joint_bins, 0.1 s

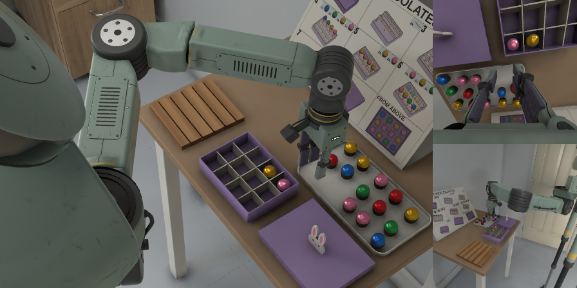R joints -61 100 89 109 80 88 140, 693 49 82, -1 0 -100, 14 99 0, 31. Torso joints 617. Base. Camera 99 -472 1054, 36 53 -76, 82 -57 0

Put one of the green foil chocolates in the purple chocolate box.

141 127 129 117 129 128 134 67 128 128 128 128
